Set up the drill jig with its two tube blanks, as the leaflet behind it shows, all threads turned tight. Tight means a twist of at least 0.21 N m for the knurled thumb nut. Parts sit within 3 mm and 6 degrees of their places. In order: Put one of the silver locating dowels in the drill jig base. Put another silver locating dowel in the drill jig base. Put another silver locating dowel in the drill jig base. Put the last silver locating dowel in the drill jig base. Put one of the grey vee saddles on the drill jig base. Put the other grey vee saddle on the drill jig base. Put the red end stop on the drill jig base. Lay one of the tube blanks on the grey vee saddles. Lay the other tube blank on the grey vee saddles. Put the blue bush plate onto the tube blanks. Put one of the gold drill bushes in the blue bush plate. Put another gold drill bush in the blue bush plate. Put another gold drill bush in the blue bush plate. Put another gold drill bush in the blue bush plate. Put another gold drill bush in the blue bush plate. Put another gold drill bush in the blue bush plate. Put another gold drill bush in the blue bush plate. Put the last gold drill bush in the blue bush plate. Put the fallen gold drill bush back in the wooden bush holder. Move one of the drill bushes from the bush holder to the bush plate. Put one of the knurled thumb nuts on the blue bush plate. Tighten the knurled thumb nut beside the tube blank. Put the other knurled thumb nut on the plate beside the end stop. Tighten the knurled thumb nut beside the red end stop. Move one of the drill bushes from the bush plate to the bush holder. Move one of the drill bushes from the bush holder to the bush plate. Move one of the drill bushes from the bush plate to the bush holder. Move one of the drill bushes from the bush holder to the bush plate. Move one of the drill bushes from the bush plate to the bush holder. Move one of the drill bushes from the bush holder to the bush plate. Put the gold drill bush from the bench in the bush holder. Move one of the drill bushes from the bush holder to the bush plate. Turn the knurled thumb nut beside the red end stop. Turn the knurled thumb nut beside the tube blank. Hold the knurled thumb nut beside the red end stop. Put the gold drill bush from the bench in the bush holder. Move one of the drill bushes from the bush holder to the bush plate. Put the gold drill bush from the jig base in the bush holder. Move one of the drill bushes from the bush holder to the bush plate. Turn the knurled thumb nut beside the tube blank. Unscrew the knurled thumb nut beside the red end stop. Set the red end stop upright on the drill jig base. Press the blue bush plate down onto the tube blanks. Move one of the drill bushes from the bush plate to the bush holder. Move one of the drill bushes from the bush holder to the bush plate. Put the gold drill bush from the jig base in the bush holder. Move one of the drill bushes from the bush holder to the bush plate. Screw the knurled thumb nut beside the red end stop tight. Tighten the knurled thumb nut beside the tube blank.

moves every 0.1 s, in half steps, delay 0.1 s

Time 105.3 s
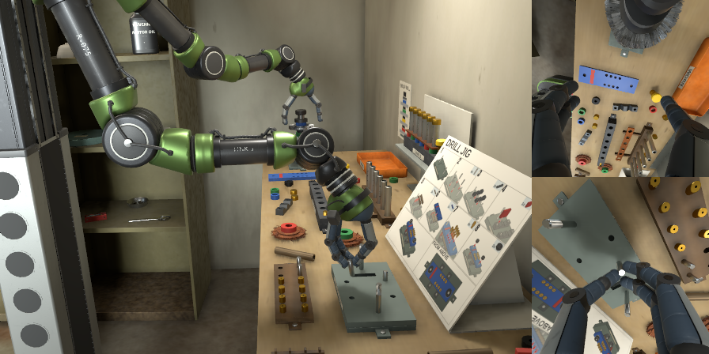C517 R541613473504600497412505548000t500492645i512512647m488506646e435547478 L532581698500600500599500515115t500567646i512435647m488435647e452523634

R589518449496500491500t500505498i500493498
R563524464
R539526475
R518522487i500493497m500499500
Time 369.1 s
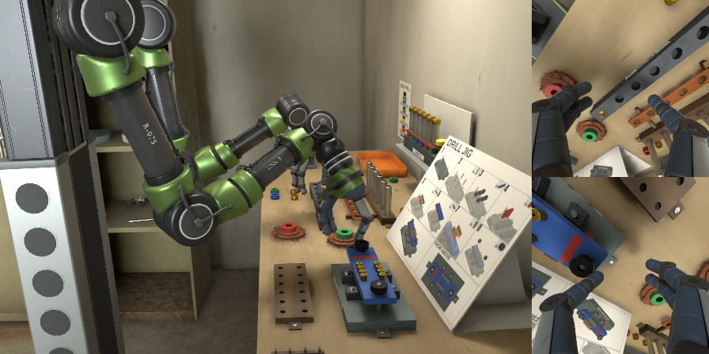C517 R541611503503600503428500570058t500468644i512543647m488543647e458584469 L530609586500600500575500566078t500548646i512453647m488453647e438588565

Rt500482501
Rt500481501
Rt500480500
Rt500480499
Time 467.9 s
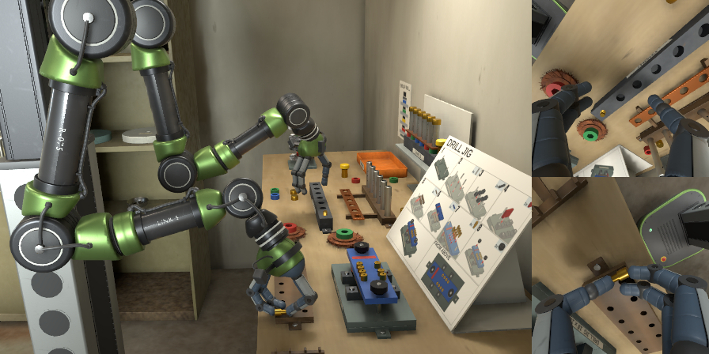C517 R503630454500600500409500542011t500484629i512517630m488506629e402583448 L530608585500600500575500566078t500548646i512453647m488453647e439588564

Rt500501500i500498500
Rt500500501i500499500
Rt500498500i500501500m500502500
Rt500497500i500503499m500503500
Rt500495500i500504499m500505500
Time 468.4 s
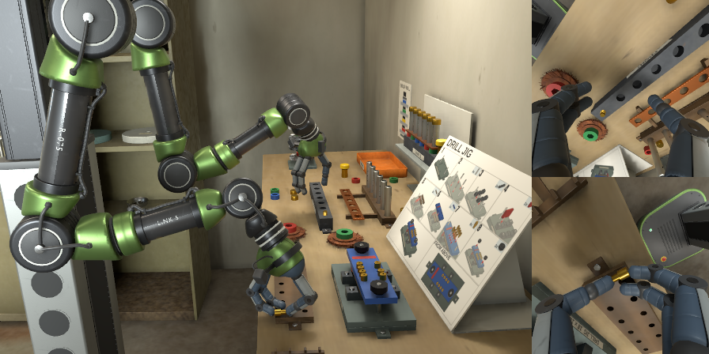C517 R503630454500600500409500542011t500484629i512518631m488506629e402583448 L530608585500600500575500566078t500548646i512453647m488453647e439588564

R499500498t500493501i500506500m500510501
Rt500492501i500503501m500512501
Rt500493501i500500501m500510501
Ri500498500
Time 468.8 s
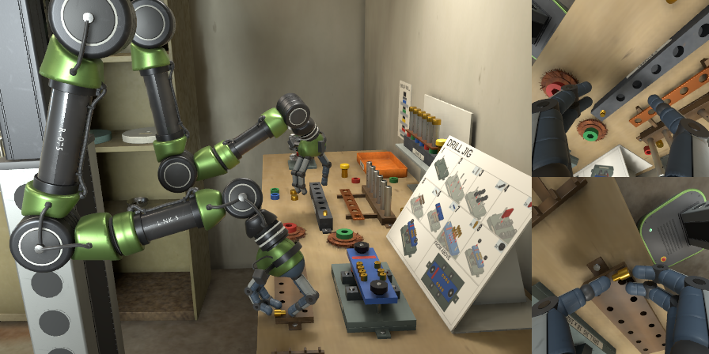C517 R503630454500600500409500542024t500478629i512524630m488515630e402583448 L530608585500600500575500566078t500548646i512453647m488453647e439588564

Rt500496501
hold
Rt500498501
hold
Rt500499501
R498496501t500500501
R498488501
R498482501t500500501
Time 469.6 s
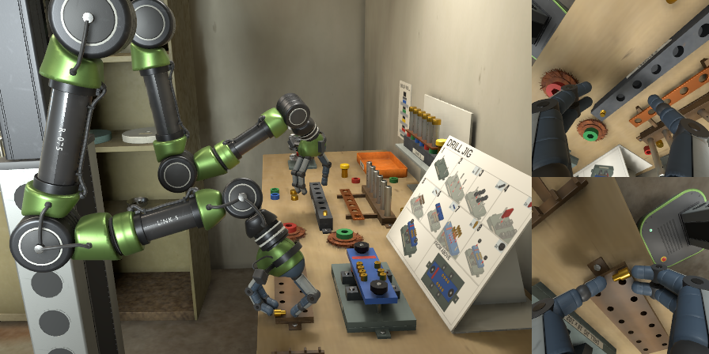C517 R503630454500600500409500542030t500474629i512522630m488521631e402583448 L530608585500600500575500566078t500548646i512453647m488453647e439588564

R500476500t500502500
R497472499t500503500
R497472499
R497476499
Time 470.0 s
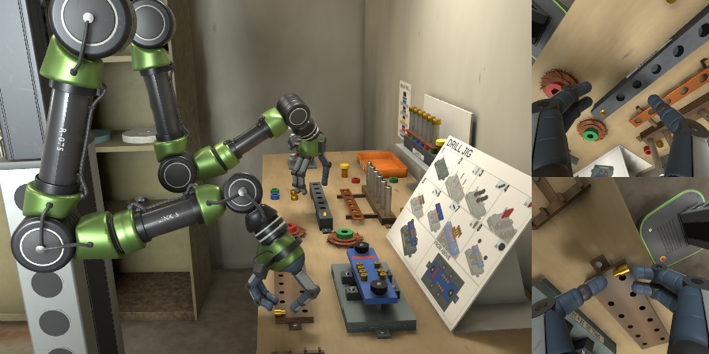C517 R503627454500600500409500542029t500475630i512522630m488521631e402583448 L530608585500600500575500566078t500548646i512453647m488453647e439588564

hold
hold
hold
hold
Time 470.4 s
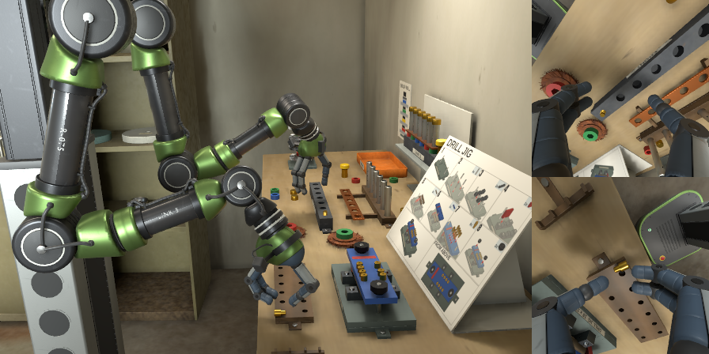C517 R503624454500600500409500542027t500477630i512522630m488521631e403583448 L530608585500600500575500566078t500548646i512453647m488453647e439588564

Rm500501500
Rt500494506i500506506m500506506
Rt500478515i500522515m500522515
Rt500460516i500540516m500540516
Rt500460509i500543508m500544508
Ri500529501
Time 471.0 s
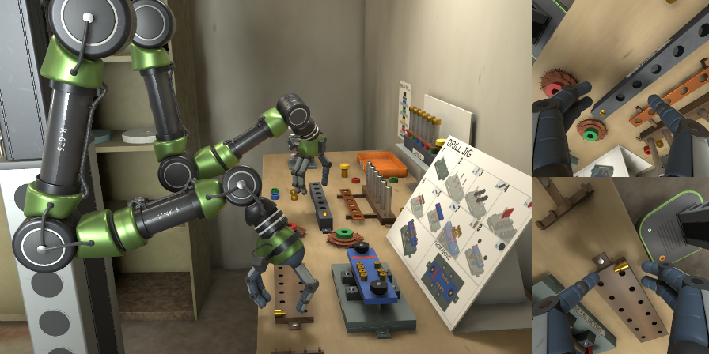C517 R503624454500600500409500542072t500455645i512544646m488543646e403583448 L530608585500600500575500566078t500548646i512453647m488453647e439588564

Rt500485498i500514498
Ri500505499m500505499
Ri500502500
R501498502503502501500t500504500i500495500m500495500
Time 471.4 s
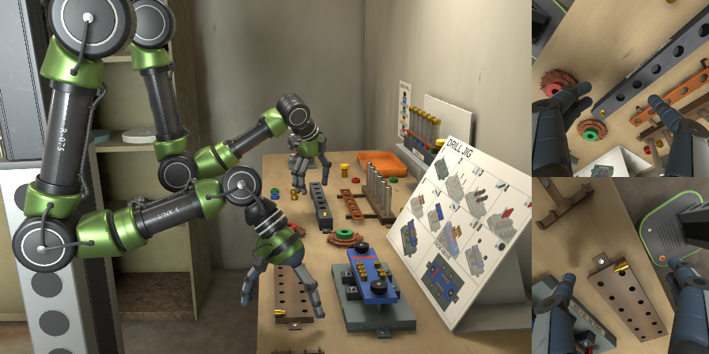C517 R503624454500600500409500542126t500426646i512573646m488573647e403583448 L530608585500600500575500566078t500548646i512453647m488453647e439588564

R509498509510512502500t500512500i500487500m500488500
R520496519521524501500t500512500i500488500m500488500
R531490532533542500500t500511500i500489500m500489500
R537484542544554499500t500511500i500489500m500489500
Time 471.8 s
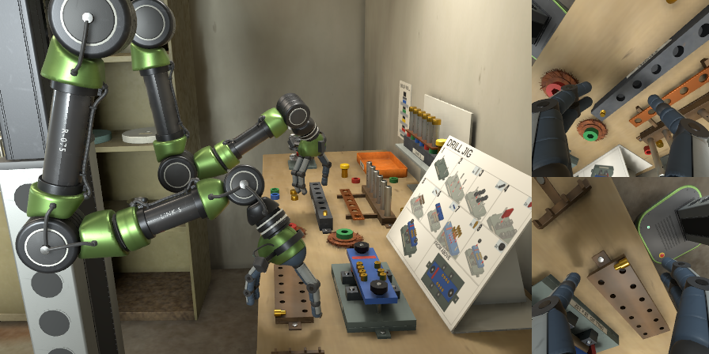C517 R504624455499600504411498546110t500435646i512562647m488563647e405584449 L530608585500600500575500566078t500548646i512453647m488453647e439588564

R536474549551564496500t500511500i500488500m500489500
R529466553556568491500t500511500i500489500m500489500
R516454552555570485500t500511500i500488500m500489500
R500446547555570481500t500511500i500488500m500489500
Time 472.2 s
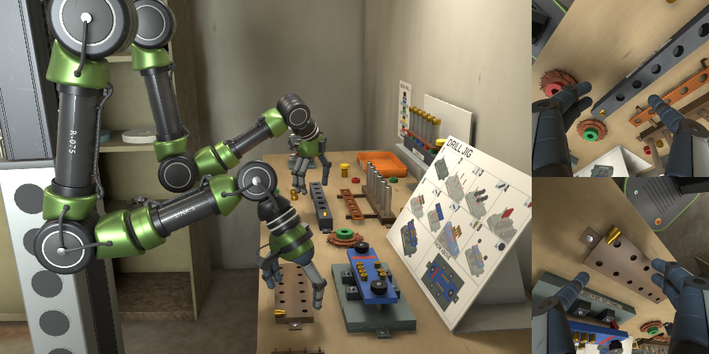C517 R510621463506596527429485569084t500448646i512549647m488550647e410585450 L530609585500600500575500566078t500548646i512453647m488453647e439588564

R481442535552570475500t500511500i500488500m500488500
R465442519551570472500t500511500i500488500m500488500
R449454495546570467500t500512500i500488500m500488500
R441470473545572463500t500512500i500488500m500488500
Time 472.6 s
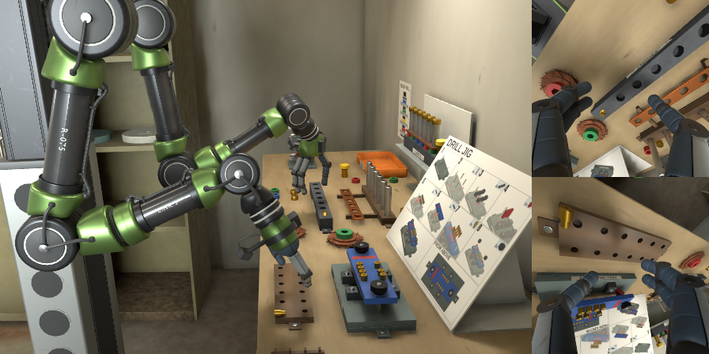C517 R509613469531583546455470584056t500462646i512535647m488536647e401582449 L530608585500600500575500566078t500548646i512453647m488453647e438588564

R441488455540572459500t500513500i500487500m500488500
R443502445536570454500i500493500
R452514445530566455500t500505498i500496499m500496499
R458522449523560456500t500504500i500496500m500496500
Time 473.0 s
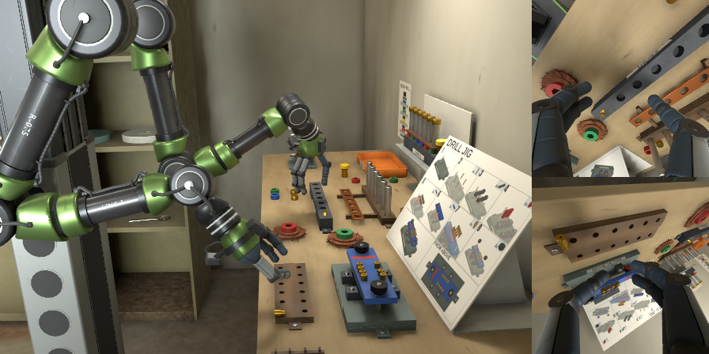C517 R502609464564563544481457589028t500477646i512521647m488523647e377569448 L530608585500600500575500566078t500548646i512453647m488453647e439588564

R468526455519554460500t500503499i500498499m500498499
R476532458514550460500t500501500i500499500m500499500
R486532460513548461500t500502500i500499500m500499500
R495534465510548460500t500504499i500496499m500496499
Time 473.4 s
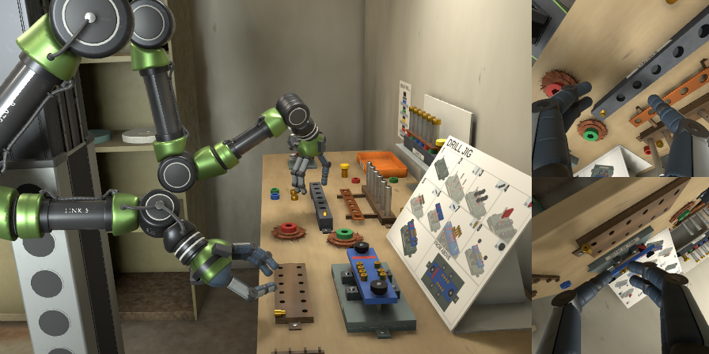C517 R496613457586544527498450587021t500480645i512518646m488520646e367559435 L530608585500600500575500566078t500548646i512453647m488453647e439588564

R508532474505546460500t500501500i500499500m500499500
R514528487503540465500t500503499i500497499m500497499
R517524499502532472500t500500501i500501500m500501500
R511518506500522482500t500503499i500498499m500498499
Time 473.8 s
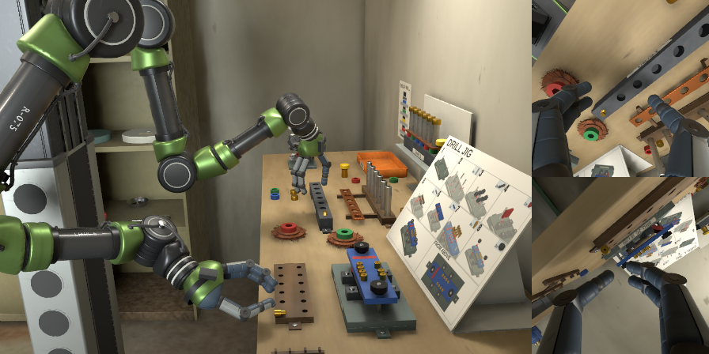C517 R496618451597525507508446584017t500483645i512516646m488518646e386562408 L530608585500600500575500566078t500548646i512453647m488453647e439588564

Rt500498501i500501501m500500501
R500504504500506496500
hold
hold
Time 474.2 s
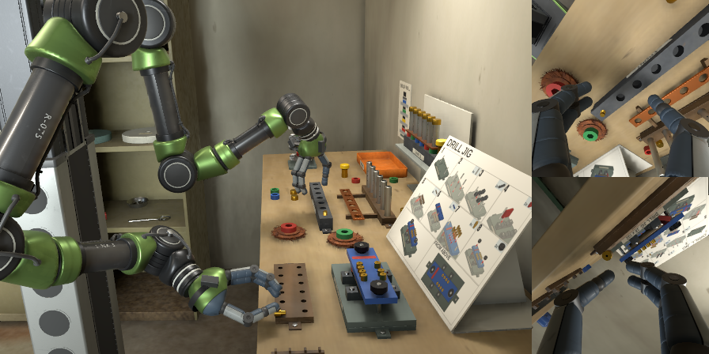C517 R498620452598517498512445583017t500483645i512517646m488517646e397567405 L530608585500600500575500566078t500548646i512453647m488453647e439588564

hold
hold
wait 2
R499500503
hold
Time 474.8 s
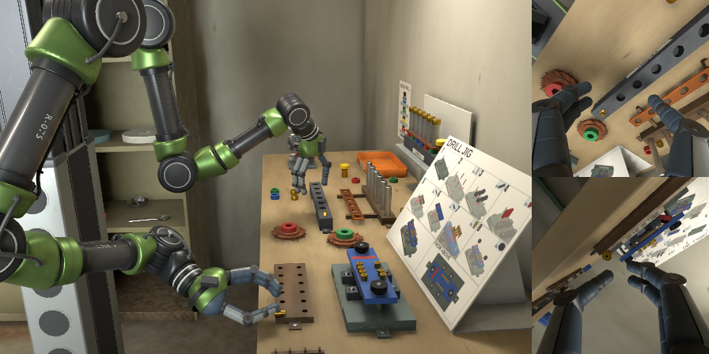C517 R498620452599517497512445583018t500482646i512517647m488517647e397567405 L530608585500600500575500566078t500548646i512453647m488453647e439588564

hold
hold
R498510501
R497520499
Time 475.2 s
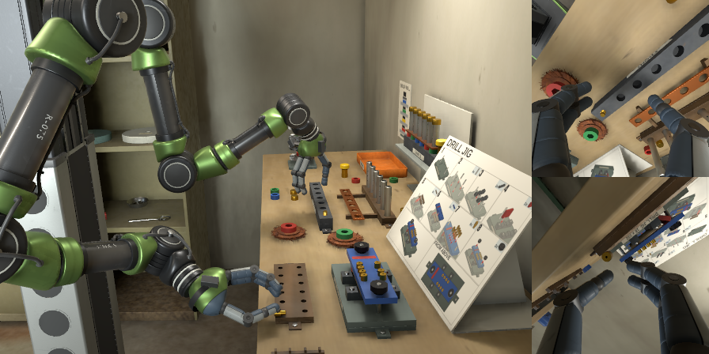C517 R498621452598517497512445583018t500482646i512517647m488517647e397567405 L530608585500600500575500566078t500548646i512453647m488453647e439588564

R497530499498498501500
R498532501
R498526501
R498518501
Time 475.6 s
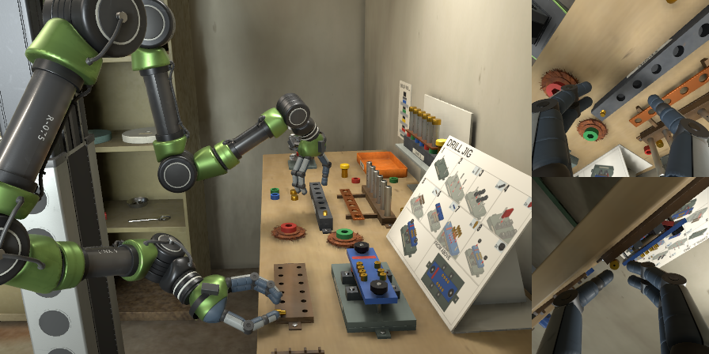C517 R498624452598517498511445583018t500482646i512517647m488517647e398568406 L530608585500600500575500566078t500548646i512453647m488453647e439588564

hold
hold
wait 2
Rt500505500i500496500m500496500
Ri500495500m500495500
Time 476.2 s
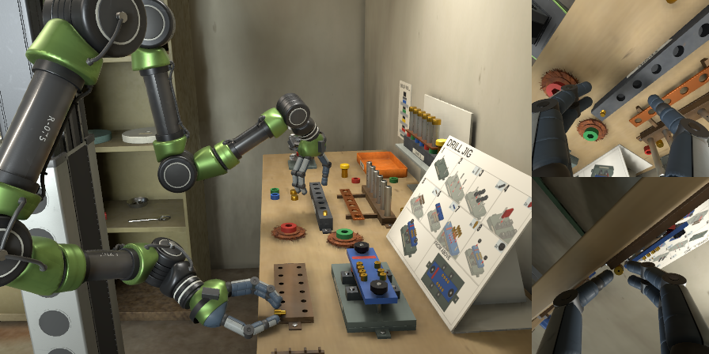C517 R498627452598517498511446583018t500482646i512517647m488517647e398568407 L530608585500600500575500566078t500548646i512453647m488453647e439588564

Rt500506500i500495500m500495500
Rt500505500i500495500m500495500
Rt500506500i500495500m500495500
Rt500501500i500499500m500495500
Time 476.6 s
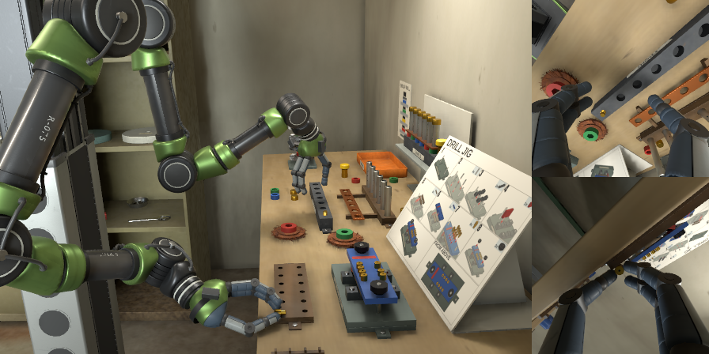C517 R498627452598517498511446583008t500487646i512512647m488512647e398568407 L530608585500600500575500566078t500548646i512453647m488453647e439588564

Rm500495500
Rt500503499i500496499m500499500
Rt500507498i500494498m500498499
Rt500510496i500491497m500496498
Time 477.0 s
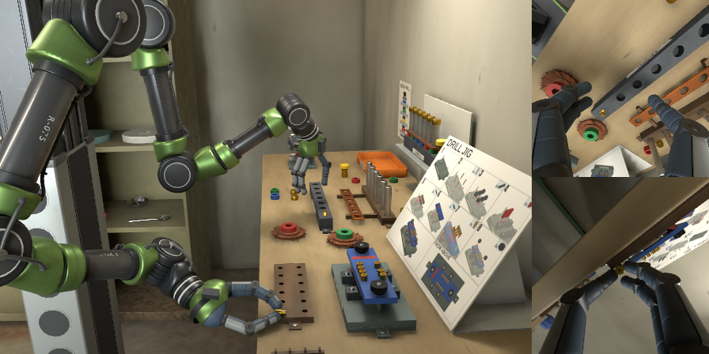C517 R498627452598517498511446583004t500488646i512513648m488507647e398568407 L530608585500600500575500566078t500548646i512453647m488453647e439588564

Rm500496498
Ri500490496
Ri500489496
hold
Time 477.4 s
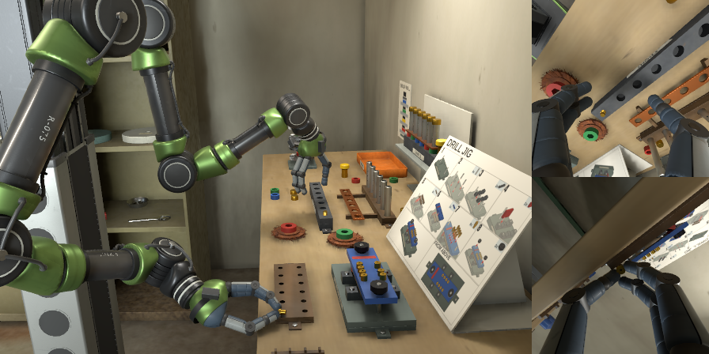C517 R498627452598517498511446583000t500491645i512513648m488504645e398568407 L530608585500600500575500566078t500548646i512453647m488453647e439588564

hold
R500488500
R498478501
R498478501
R498484501
hold
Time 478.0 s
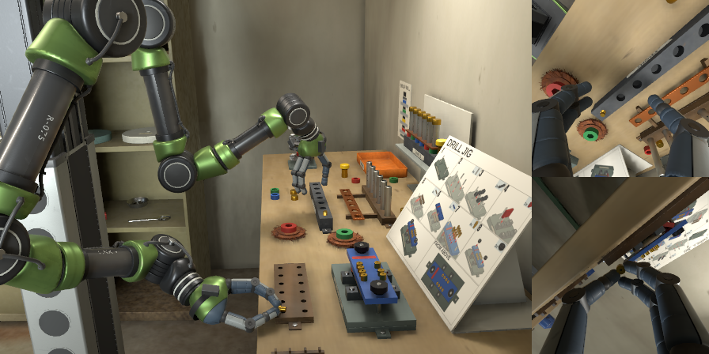C517 R498624452598518498511446583000t500491645i512513648m488503645e398568406 L530608585500600500575500566078t500548646i512453647m488453647e439588564

hold
hold
hold
Rt500506498m500503500
hold
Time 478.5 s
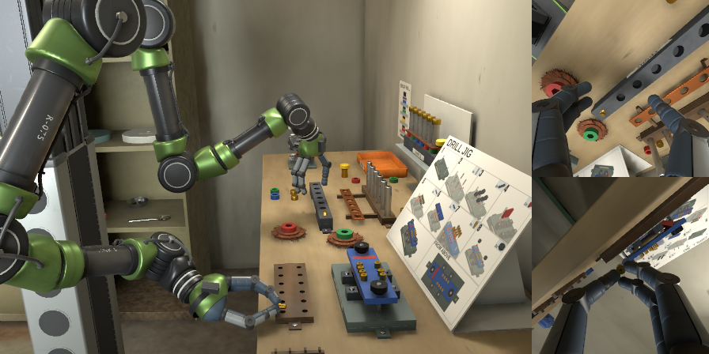C517 R498624452598518498511446583000t500491645i512513648m488503645e398567406 L530608585500600500575500566078t500548646i512453647m488453647e439588564

hold
Rm500503500
hold
Rm500503500
Rm500503500
hold
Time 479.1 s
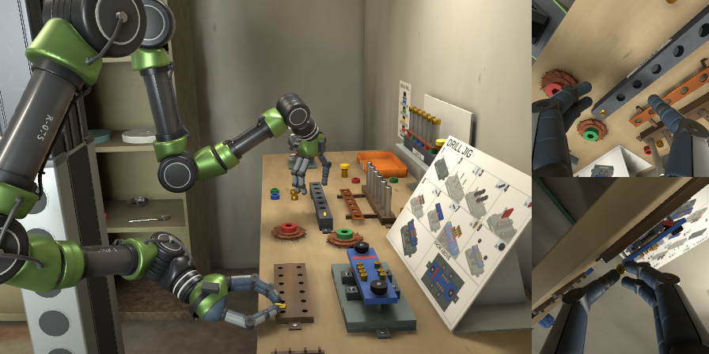C517 R498624452598517498511446583003t500491646i512513648m488509645e398567406 L530608585500600500575500566078t500548646i512453647m488453647e439588564

hold
R506476504
R517452508
R546432518500498500500
R570428527500494504500
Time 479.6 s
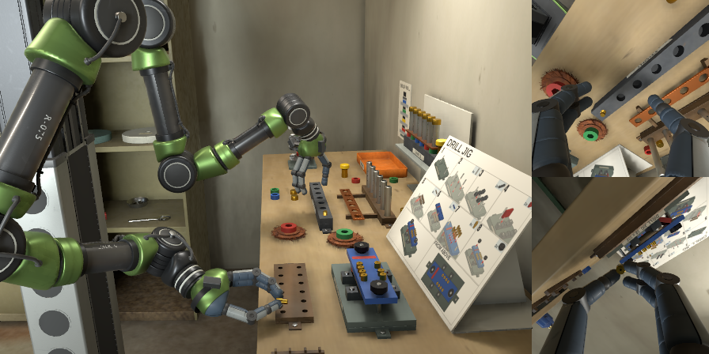C517 R499621452598518498511446583003t500491646i512513648m488510645e396567407 L530608585500600500575500566078t500548646i512453647m488453647e439588564

R576440526501480515500
R567454519500466529500
R552466513500454538500
R547470511498448538500
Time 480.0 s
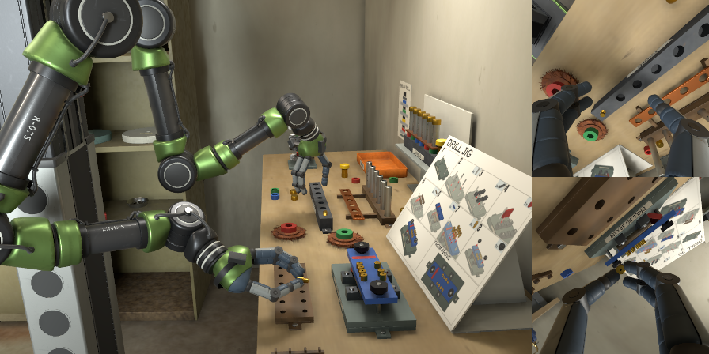C517 R510612456596528508509446584003t500491646i512513648m488510645e386570422 L530608585500600500575500566078t500548646i512453647m488453647e439588564

R546472509496444539500
R551472509491440542500
R557474513486434546500
R561476518482428551500
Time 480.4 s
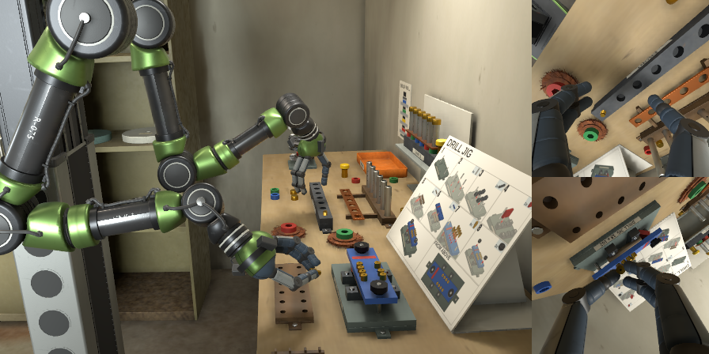C517 R518609458582548532497448585003t500491646i512513648m488510645e384574448 L530608585500600500575500566078t500548646i512453647m488453647e439588564

R562480519476424553500
R563480521471422551500
R561482522468424550500
R561482522462424547500
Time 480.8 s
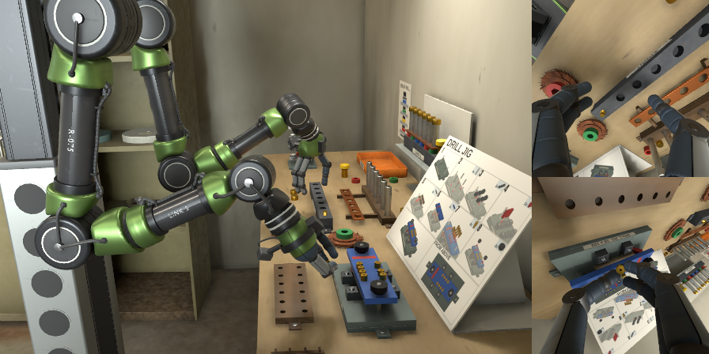C517 R527607462549571551476455586003t500491646i512513648m488510645e410585455 L530608585500600500575500566078t500548646i512453647m488453647e439588564

R562484524459426544500
R563486526455426541500
R566488527453426536500
R564490527451426532500
